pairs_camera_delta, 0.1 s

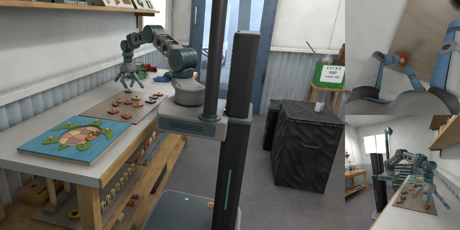R -294 -198 1724, -3 93 37, -59 28 -76, 25, tips 0 -22 157, 124 0 138, 0 22 157, -124 0 138. Base. Camera 1309, 3 -93 -36

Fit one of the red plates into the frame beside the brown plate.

position x=-1 y=+3 z=+1 grip=-1 thumb thumb_x=+0 thumb_y=+2 thumb_z=+0 index index_x=+0 index_y=+0 index_z=+0 middle middle_x=+0 middle_y=-3 middle_z=+0 ring ring_x=+0 ring_y=+0 ring_z=+0 | base forward=+0 left=+0 turn_left=+0.0
